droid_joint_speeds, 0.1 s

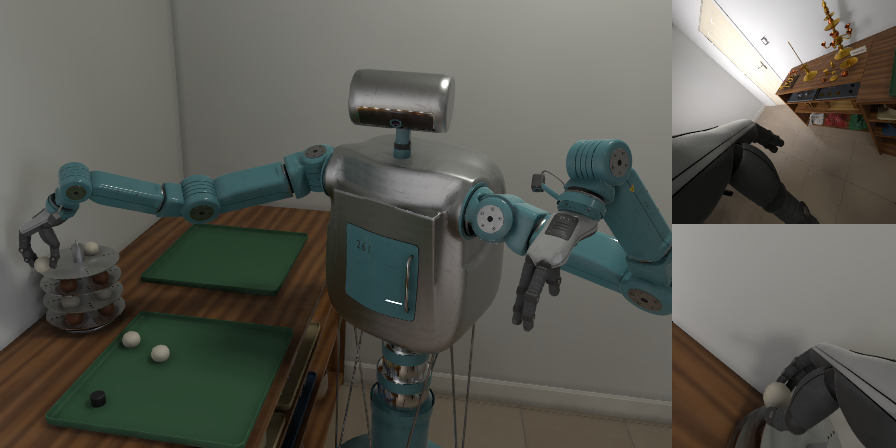R joints 76 38 -16 45 7 -85 41, 618 -602 215, 0 1 -100, 46 -89 -1, 32, tips 15 24 124, 21 71 125, 4 71 125. L joints 23 82 38 119 91 -107 25, 358 440 402, 0 0 -100, -100 0 0, 96, tips 15 12 123, 21 -106 124, 4 -106 125. Torso joints 279. Base. Camera 1150 709 841, -71 -59 -38, -65 76 2

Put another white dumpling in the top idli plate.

[0.44, -0.01, -0.13, -0.79, -0.39, 0.14, 0.39, 0.82, 0.000, 0.000, 0.000, 0.000, 0.000, 0.000, 0.000, 0.000, 0.000, 0.00, 0.00, 0.00, -0.01, 0.00, 0.00, 0.00, 0.00, 0.000, 0.000, 0.000, 0.000, 0.000, 0.000, 0.000, 0.000, 0.000, 0.000, 0.000, 0.000, 0.00]
